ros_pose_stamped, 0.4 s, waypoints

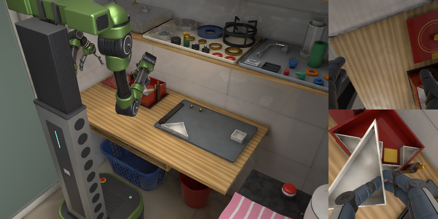R 492 -29 173, 45 18 -87, 76 -59 27, 0, tips 0 -8 144, 12 6 146, -12 6 146. L 401 344 237, 0 0 -100, 91 -41 0, 126, tips 0 75 145, 12 -74 147, -12 -74 147. Base. Camera -796 -1097 1183, 66 47 -59, 57 -82 -1
right_pose: {position: {x: 0.4922, y: -0.0289, z: 0.1735}, orientation: {x: 0.855, y: 0.454, z: 0.249, w: 0.026}}
right_gripper: {position: 0.0000}
right_thumb: {thumb_x: 0.0000, thumb_y: -0.0078, thumb_z: 0.1443}
right_index: {index_x: 0.0115, index_y: 0.0058, index_z: 0.1461}
right_middle: {middle_x: -0.0115, middle_y: 0.0063, middle_z: 0.1456}
left_pose: {position: {x: 0.4013, y: 0.3438, z: 0.2372}, orientation: {x: -0.839, y: -0.545, z: -0.001, w: 0.002}}
left_gripper: {position: 0.1261}
left_thumb: {thumb_x: 0.0000, thumb_y: 0.0752, thumb_z: 0.1454}
left_index: {index_x: 0.0115, index_y: -0.0741, index_z: 0.1465}
left_middle: {middle_x: -0.0115, middle_y: -0.0741, middle_z: 0.1465}
base: {forward: 0.0000, left: 0.0000, turn_left: 0.000}

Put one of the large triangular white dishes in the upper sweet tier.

right_pose: {position: {x: 0.5732, y: 0.0544, z: 0.2042}, orientation: {x: 0.926, y: 0.362, z: 0.103, w: -0.031}}
right_thumb: {thumb_x: 0.0000, thumb_y: 0.0142, thumb_z: 0.1313}
right_index: {index_x: 0.0115, index_y: -0.0140, index_z: 0.1356}
right_middle: {middle_x: -0.0115, middle_y: -0.0109, middle_z: 0.1364}
left_pose: {position: {x: 0.4016, y: 0.3441, z: 0.2370}, orientation: {x: -0.839, y: -0.545, z: 0.000, w: 0.001}}
